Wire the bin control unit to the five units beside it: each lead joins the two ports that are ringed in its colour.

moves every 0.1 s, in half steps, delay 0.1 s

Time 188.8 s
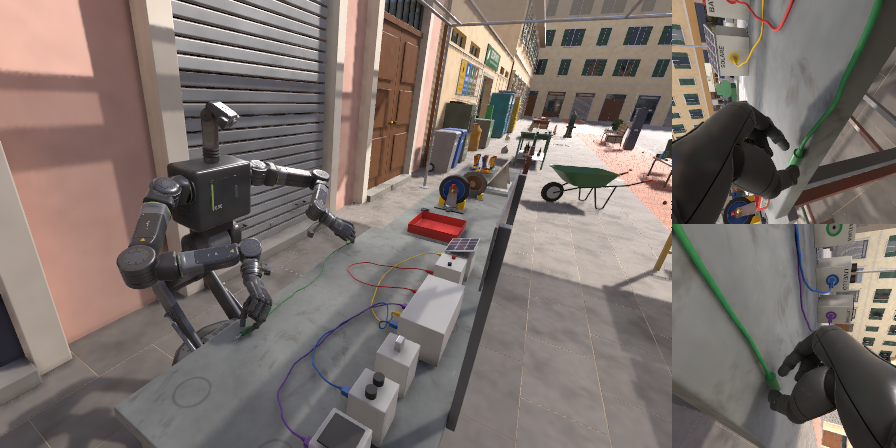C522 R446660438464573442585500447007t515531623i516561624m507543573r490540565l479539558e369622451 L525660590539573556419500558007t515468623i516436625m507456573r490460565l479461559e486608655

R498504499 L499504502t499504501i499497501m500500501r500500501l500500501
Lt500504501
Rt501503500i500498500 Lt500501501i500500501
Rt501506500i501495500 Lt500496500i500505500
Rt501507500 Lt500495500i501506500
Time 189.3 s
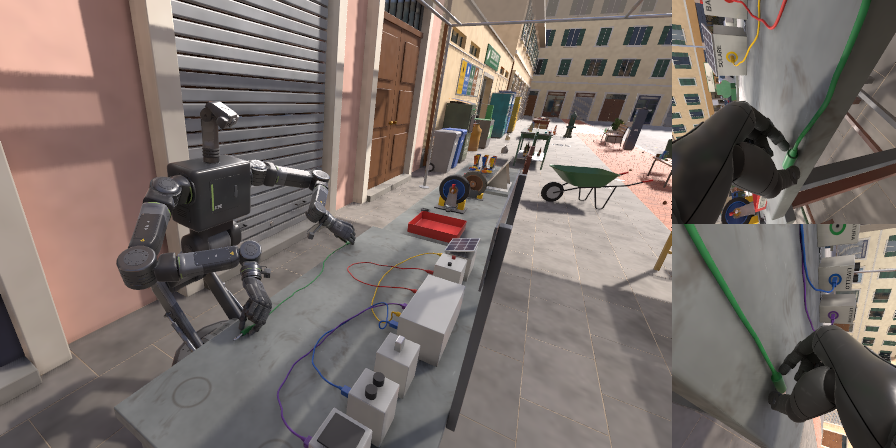C522 R446661438464573442585500447009t514530625i515564625m507543575r490540566l478539560e369622451 L526661590539573555419500558008t515469624i515436626m507457574r490460566l478461560e486608655

Rt501506500i501495500 Lt500495500i501506500
R497500501t501506500i501495500 Lt500496500i501506500
Rt500505500i500494500 Lt500501500i501507500
Rt500502499i500497499 Lt500496499i501507498
Rt501508497i501491497m500500498r500500498l501500499 Lt501488496i502512495m500500498r500500498l500500498
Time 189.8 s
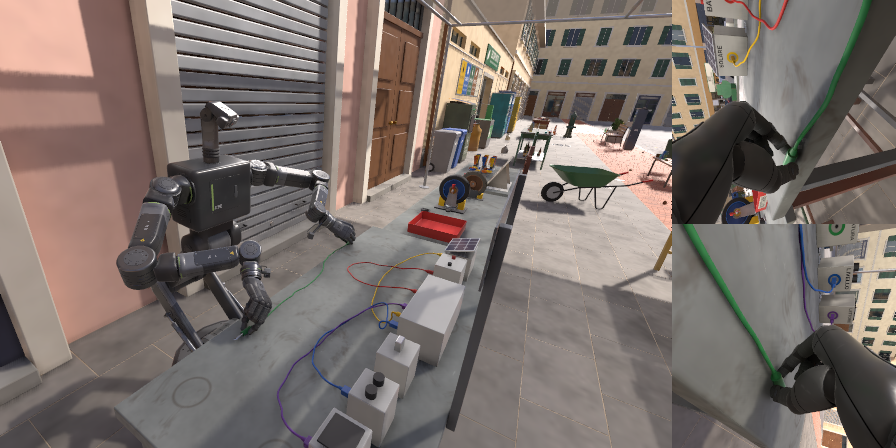C522 R446661438464573442585500447002t515535625i515561626m507543575r490540566l478539560e369622451 L526661590540573555419500558003t515467625i516441627m507456574r490460566l478461560e486608655

Rt502515494i503484494m500500497r500500497l501500497 Lt502480493i503517492m500500497r500500497l501500497
Rt502519493i503481493m500500497 Lt502480493i503517493m500500497r500500497
Rm500500497r500500497l501500497 Li503518493m500500497r500500497l501499497
Ri504480492m500500497r500500497 Lm500500497r500500497
Rm500500497l500500498 Lm500500497r500500497l500500498
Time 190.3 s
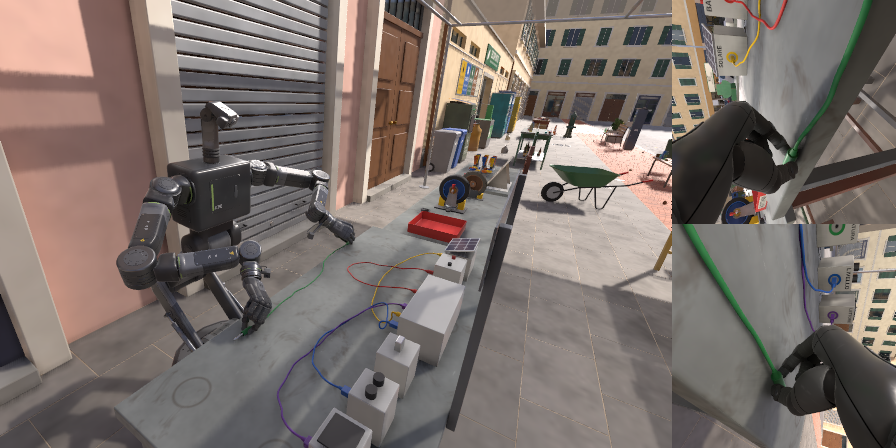C522 R446661438464573442585500447000t515537624i516560626m507544570r491540562l480539556e368622451 L525661590540573555419500558001t515465624i516442625m507456569r490460561l479460555e486608655

Rm500500497r500500497l500500498 Lm500500497r500500497l500500498
Lt502484494i503515494m500500497l500500498
Rm500500497r499500497l500501498 Lt502490497i502510497m500500497r500499497l500499498
R497490503502492501500 L498476499500506500500m500500497l500499498
R497466503502478501500t503518493m500500497r500501498l500501498 L495436496500518500500t502488496i502512496e495466522
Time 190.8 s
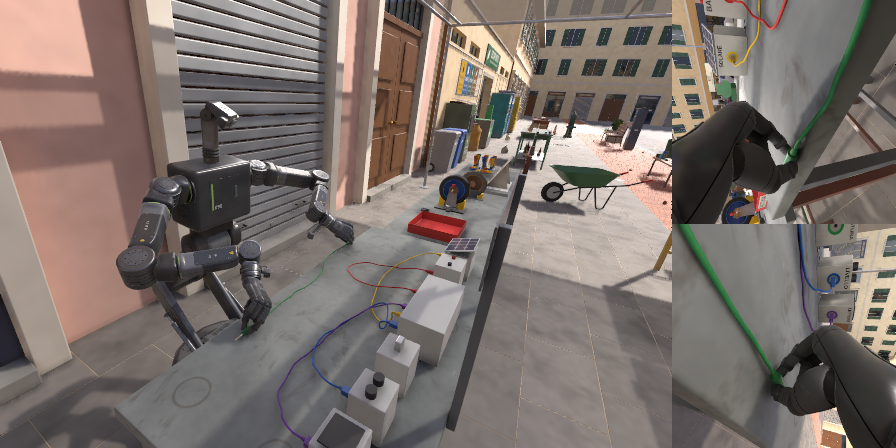C522 R446660438464573442585499447000t515537624i518560626m507544566r490540559l479540553e368622451 L525661590540573555419500558001t515465624i516442626m507456565r490459558l479459553e486608655

R497448503500464500500t503515495i501484494l500501498e457460479 L492408483500530500500t501490497i501511496m500499498r500499499l500499499
R496446505500454500500t502510497i499490497m500501498r500501499 L484412467500542500500t501492498i501509497l500499499
R499454508502450501500t502508497i499491497r499501499l500501499 L480434450500552500500r499498499
R503460508502448501500t502509497i500490497m500501499 L477458436500554500500t500491497
R509462510502448501500t502511496i502488496r500501499 L477474427499554502500t501489497i502510497
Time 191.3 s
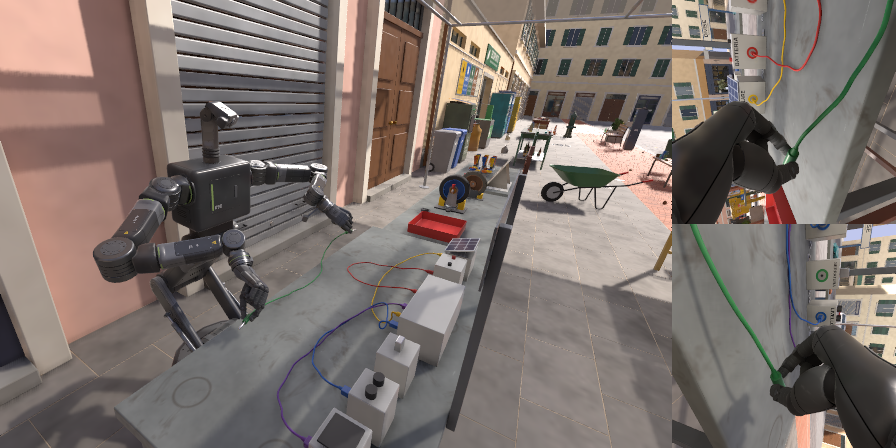C522 R446649439486573434598500480001t516536624i516560626m507545563r490541557l478541551e358614447 L523643581556573540443500582002t516466624i516442626m507455563r490458556l478458551e485600661

R512464514503448499500t501513496i502486496r500502499 L475484422499554502500t501487496i502512496
R514466517503450499500t501515495i503485495 L475488422499554502500t501485495i502514495
R516472518501450498500t501517494i503483493 L475490422497554501500t501484494i502516494e508492486
R520476519500448500500t501519493i503481492 L478490421497554501500t502482493i503518493e511488481
R522480520502448501500i503482493 L478490421499554502500t502482493
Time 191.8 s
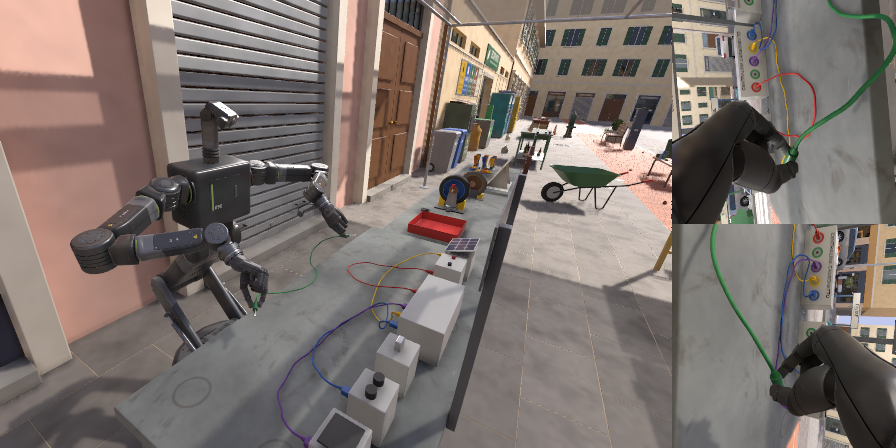C522 R452641443519574435596501529001t516536624i516559625m507545563r490543556l478542551e345606445 L517639558567574507491499600001t516465624i516442626m507455563r490457556l478458551e487597657

R524484521502448501500 L478492421499556502500
R526486520503448499500 L479492423499556502500i503519493
R525488522502450501500 L480492424499554502500
R525488522500448500500 L479490421499554502500
R527490523500448500500 L480488420498546499500
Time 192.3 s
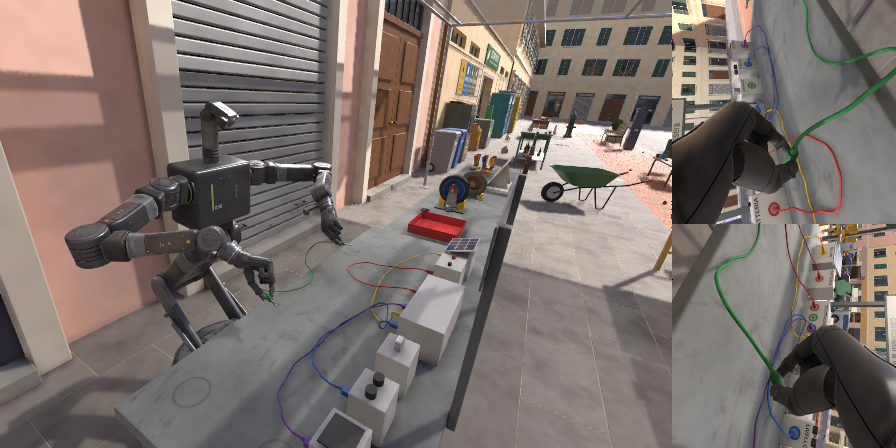C522 R459638449545575451573501568000t515537624i517559626m507545563r490543556l478542551e345603445 L511637537561575475538499593001t516465624i516442626m507455563r490457556l478458551e491595648

R530488522503450499500 L478488419498534499500
R532486527503460499500 L478490421500520500500e518490432
R536486533 L481492433e514492432
R531488529t502516494i501484494 L486492452t501487496i503513495e509496449
R518490519t502510497i500490497 Lt500492498i501509497e503500477
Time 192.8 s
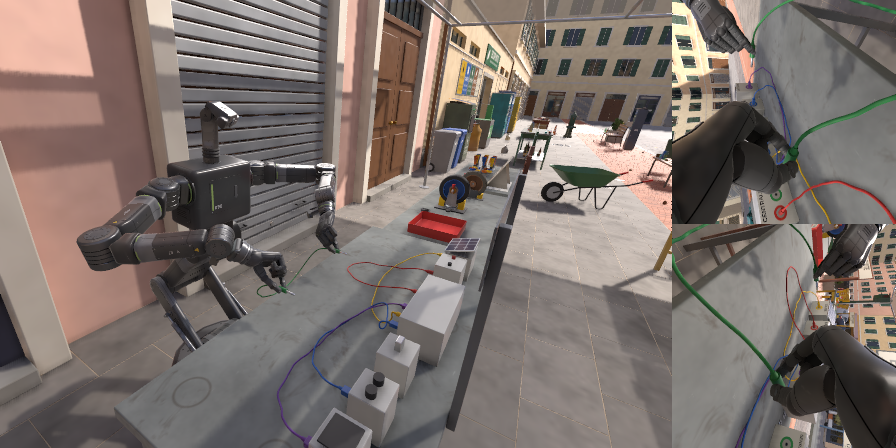C522 R469635456556575465553499585001t515536624i517559626m507545563r490543556l478542551e354604444 L507635518556575466553499585001t516465624i516442626m507455563r490457556l478458551e495593631

Rt502508497i500492497 L496496498
hold
R497500501500498500500 Li501508497
Rt500509498
hold
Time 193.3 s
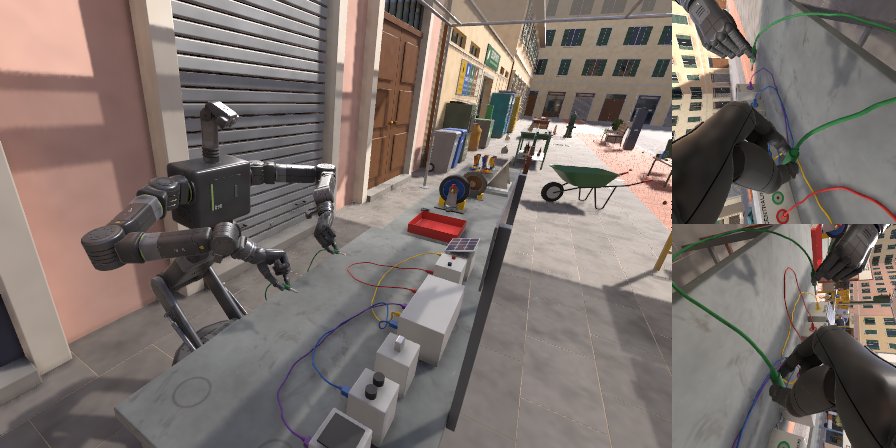C522 R469635456557575466552499585002t516536624i516560625m507545563r490543556l478542551e355604444 L506635517557575465552500585002t515466624i516442626m507455563r490457556l478458551e495593631

hold
hold
R498496506 L500498504
hold
hold
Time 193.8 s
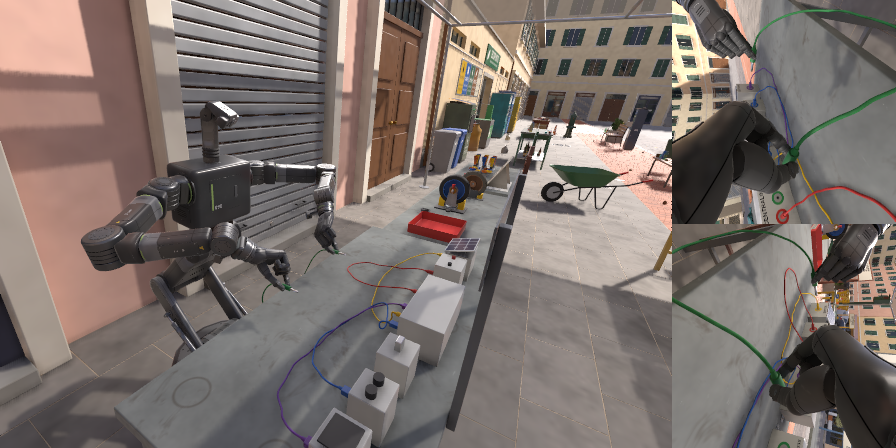C522 R469635457557575466552499585002t516536625i516560625m507545563r490543556l478542551e355604444 L507635517557575465553500585002t515466624i516442625m507455563r490457556l478458551e495593631

R499498502
hold
hold
hold
B503500500
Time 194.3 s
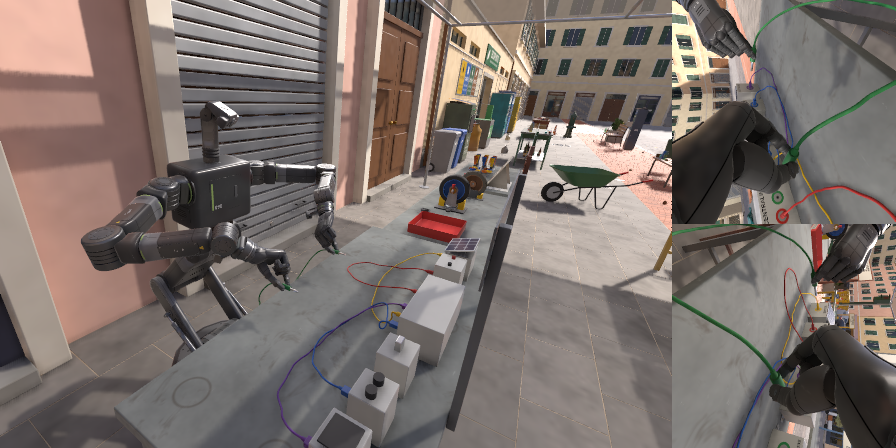C522 R469635457557575466552499585002t516536625i516560625m507545563r490543556l478542551e355604444 L507635517557575465552500585002t515466624i516442625m507455563r490457556l478458551e495593631

B510499500
B522497500
Rt499509497 L503502499 B533495500
B543494500
B551494500
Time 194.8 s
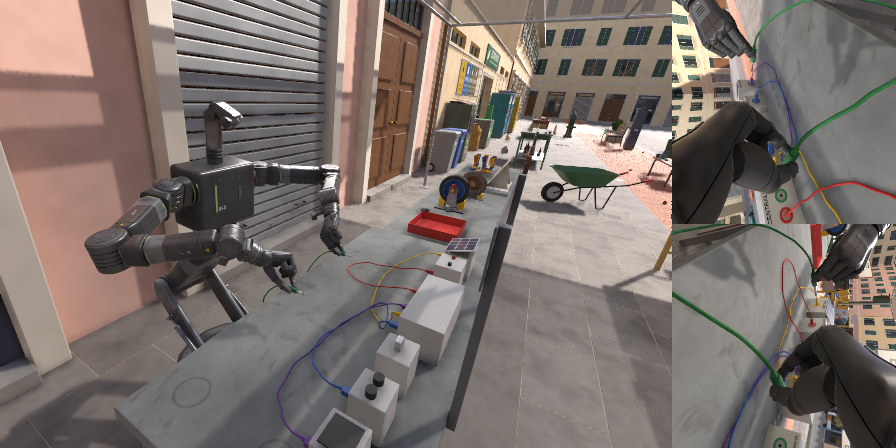C522 R479635449557575466552500585002t515536625i516560625m507545563r490543556l478542551e365604436 L516635510557575465552500585002t515466624i516442625m507455563r490457556l478458551e505593623

B556493500
B558493500
B557492500
B555493499
B550493499
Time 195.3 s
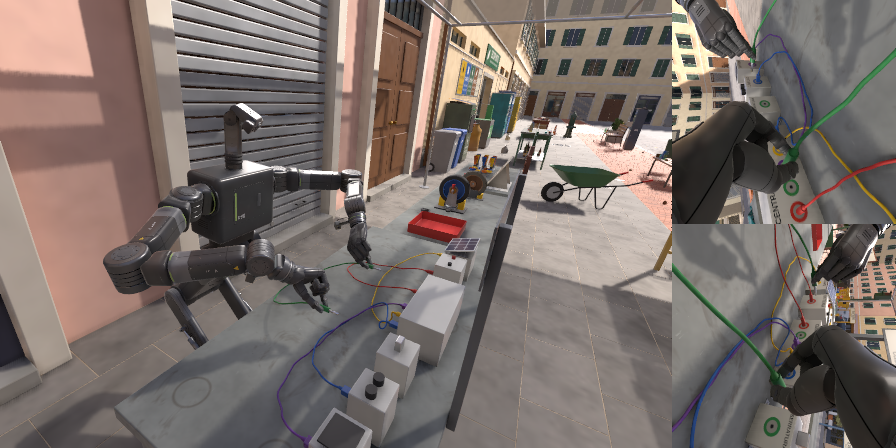C522 R500635431556575466552499585002t515536625i516560625m507545563r490543556l478542551e384604421 L538635492557575465552500585002t515466624i516442625m507455563r490457556l478458551e524593607

B542495500
B532496500
B521497500
B510498500
hold
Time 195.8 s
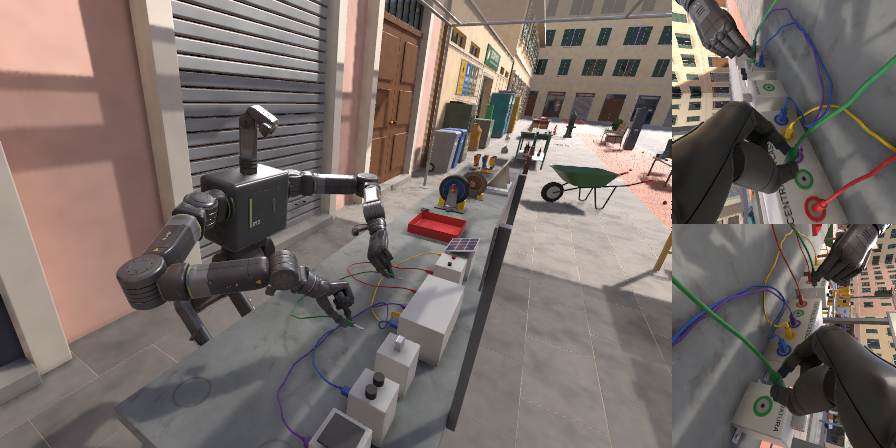C522 R514635419556575466552499585002t515536624i516560625m507545563r490543556l478542551e399604407 L552635480556575465553500585002t515466624i516442625m507455563r490457556l478458551e540593594

hold
hold
hold
hold
hold
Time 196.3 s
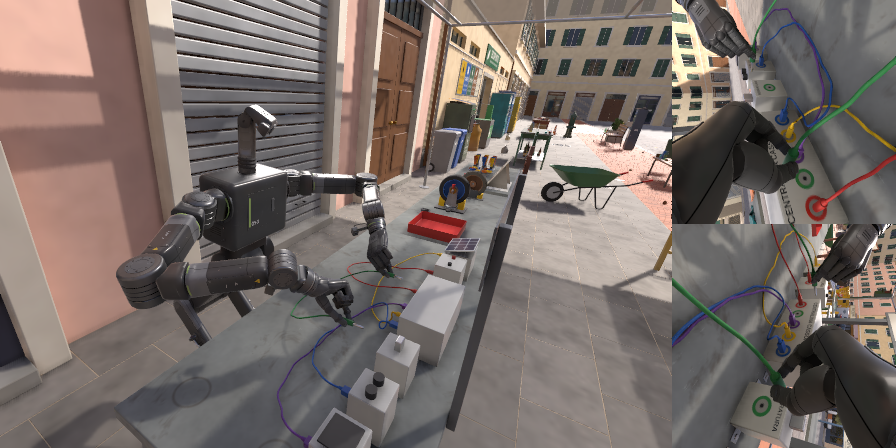C522 R514635419556575466552499585002t515536624i516560625m507545563r490543556l478542551e400604407 L552635480557575465553500585002t515466624i516442625m507455563r490457556l478458551e540593594

hold
L497496503
hold
hold
R518522488 L518522488
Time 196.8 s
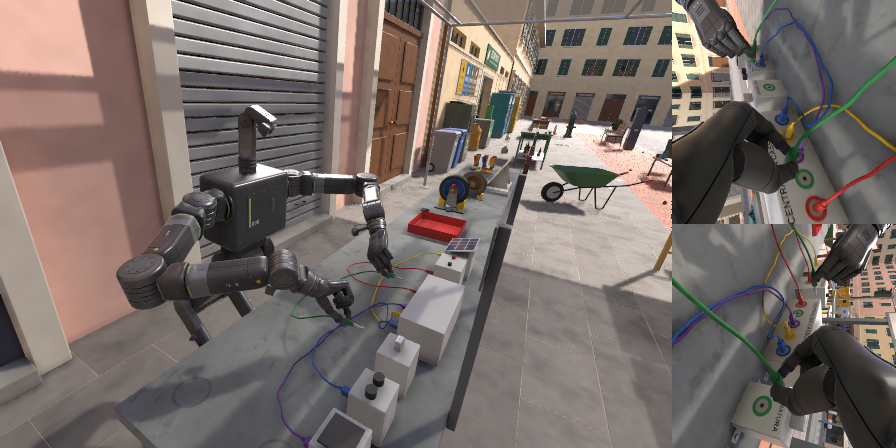C522 R514635419556575466552499585002t515536624i516560625m507545563r490543556l478542551e400604407 L551635480557575465553500585002t515466624i516442625m507455563r490457556l478458551e540593593

R537544475 L537544475
R543556471 L543556471
R537546475 L539546475
R526536485498502499500 L527536483
R517524492 L517524490498502499500
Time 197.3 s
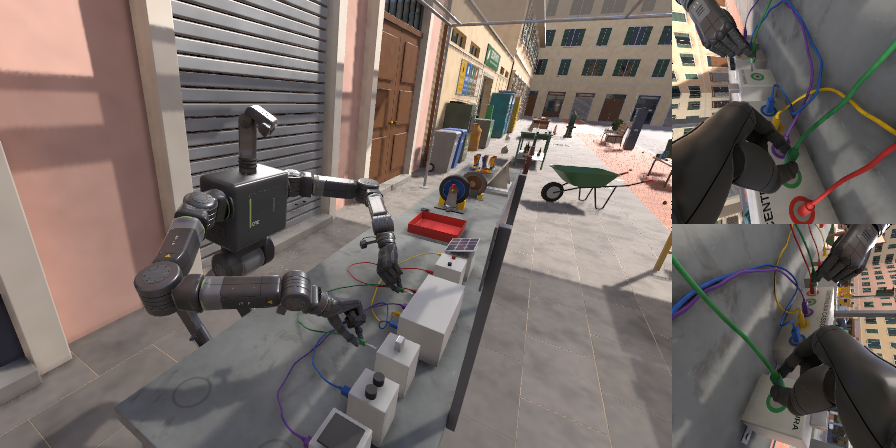C522 R523647413556575466553499585002t515536624i516560625m507545563r490543556l478542551e408610409 L561647473556575466553500585002t515466624i516442625m507455563r490457556l478458551e540598586

R508514497 L508514497
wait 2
L499498502
hold
R500500500 L500498500
R503502499500502500500 L503500499501498503500
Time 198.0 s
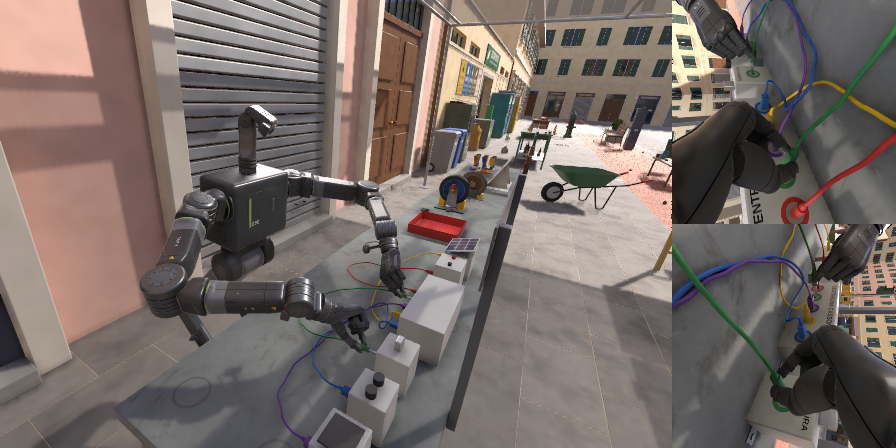C522 R524649412556575465553500585002t515536624i516560625m507545563r490543556l478542551e409611409 L562649473556575465553500585002t515466624i516442625m507455563r490457556l478458551e540600585

R504502500 L505502498502498505500
R504500500498502499500 L505500498
R506498496 L507498499
R509498495 L508498497
R507496494 L508498497
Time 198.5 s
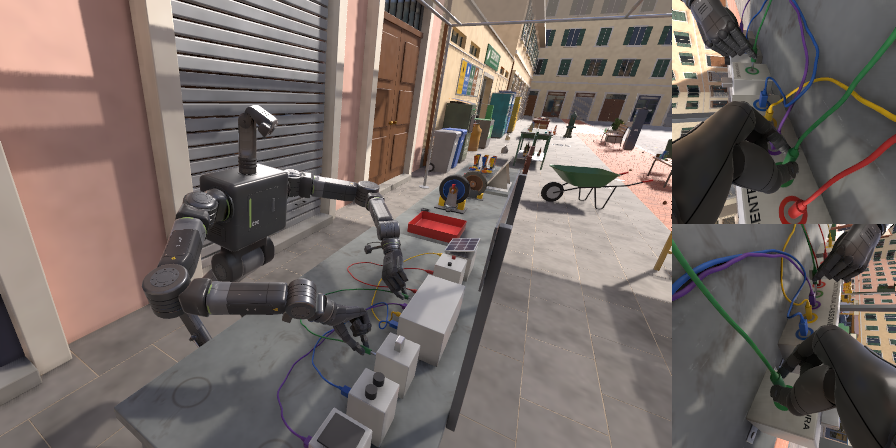C522 R526650411556574464554500584002t515536624i516560625m507545563r490543556l478542551e411611409 L564650472555577466553500585002t515466624i516442625m507455563r490457556l478458551e540600583

hold
R500496500
hold
hold
R505498498t501511496i501490497 L507496499t501489496i502509497
R512498492t501514495i502487496 L515496496t501486495i502512496
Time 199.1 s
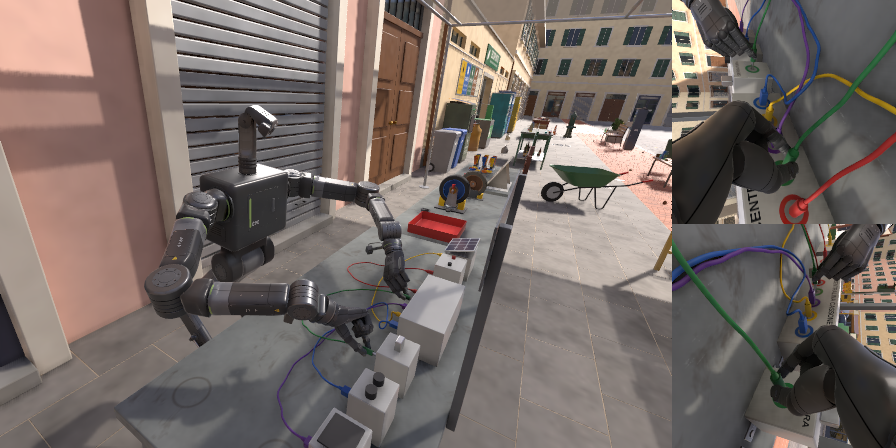C522 R527650410556574464554500584002t515536624i516560625m507545563r490543556l478542551e412611410 L564650471555576466553500585002t515466624i516442625m507455563r490457556l478458551e540600583

R515498491 L518498495t501485495i502513496
R515496491t502515495i503485495 L516500494
R515496491t502518493i503482493 L518498495t502484494i503517494
R515498491t502521492i503479492 L518498493t502481493i504520492
R516498489t501524490i503477490 L518498493t502478491i504522490
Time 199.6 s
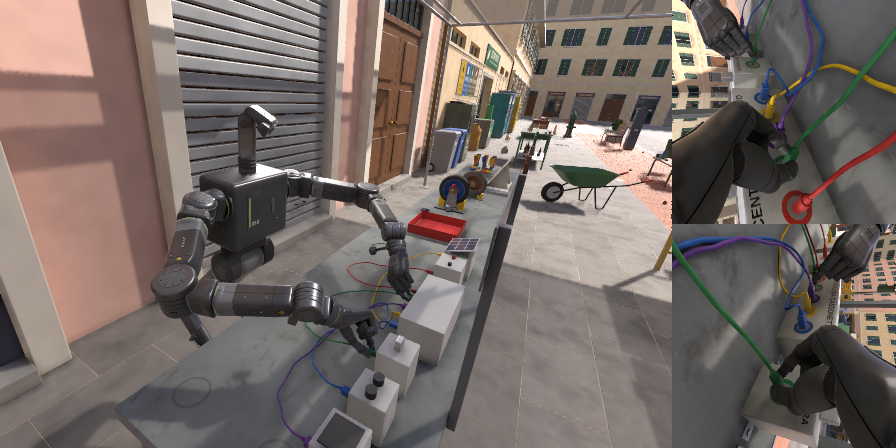C522 R530650409556575464554500584000t516537624i516559625m507545563r490543556l478542551e415612411 L568650469554577466553500585001t516464624i517441626m507455563r490457556l478458551e540601580

R518498488t502526489i505475489 L518498493t501476490i503525489e500498485
R517498486t502529487i504472487 L523498492t501473488i503527487e499494491
R517502486t500528487i500472486 L525498493t501471487i505528487
R515500485 L526500496
R513498484 L523498497
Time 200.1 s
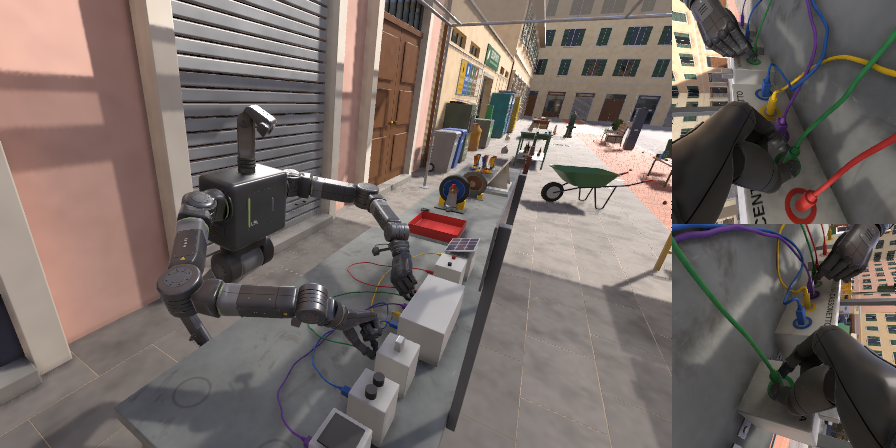C522 R532650407556575465554500584000t516537624i516559625m507545563r490543556l478542551e418612411 L570649468554577466553500585000t517464624i517442626m507455563r490457556l478458551e540601577

R513498484 L520500498
hold
hold
R508500491 L513500499
R503502497e495490496 L506500501
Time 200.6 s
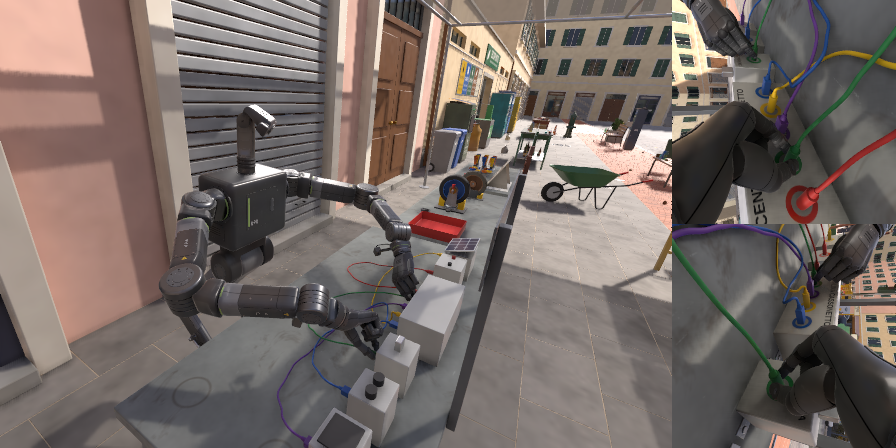C522 R532649407556575465553500585000t517537624i516559625m507545563r490543556l478542551e419613411 L571649468554577466553500585000t517463624i517441626m507455563r490457556l478458551e540601577

R499502502e491492496 L499500502
R498502506500502500500 L497500503
L499500502
R503500503t503529487 L502498501
R504500502 L504498500
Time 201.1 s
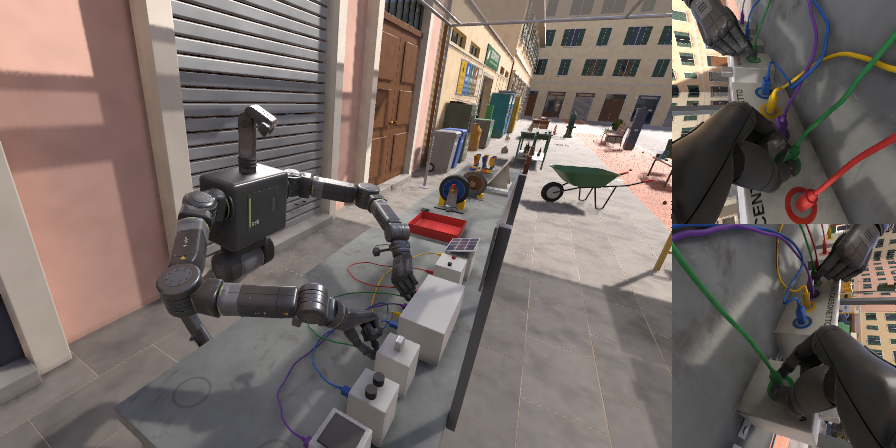C522 R532650407556575464554500584000t516537624i516559625m507545563r490543556l478542551e418611411 L570650468555577466553500585000t516463624i517441626m507455563r490457556l478458551e540600578

hold
hold
R501500503t502522491i504479491 L502496501t501479491i503523490
R498498504t501508498i501493498 L501496503t500493498i500508498
R498496504t500499500i500501500 L499494502t500501500i500499500
R498496506t500499500i499501500 L498492504t500501500i501499500
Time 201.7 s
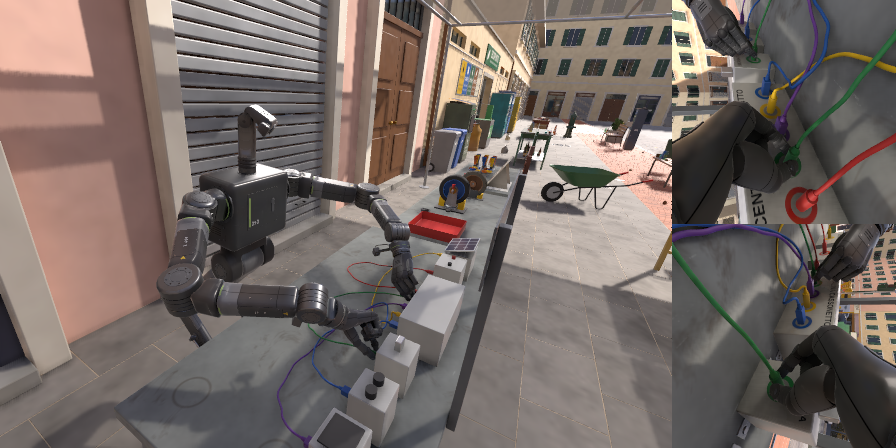C522 R532649408556575464554500584002t516536625i516559625m507545563r490543556l478542551e417611411 L570649468554577466553500585001t516464624i516441626m507455563r490457556l478458551e540600578

R495492507t500499500i500502500 L496490505t500501500i501498500
R491486507t500499500i499502500 L492486508t500502500i500498500
R480476511t500494499i499505500m500500502r500499501l500499501 L483476514t500505500i500495500m500500502r500501501l500501501
R471464518t499496500i499502500r500499502 L473464523t499503500i499499499m500501506r500503503l500500503
R458454521t499493500i500507500m500499507r500498506l501498505 L463454530t499507500i499495499m500502507r500502506l500501504
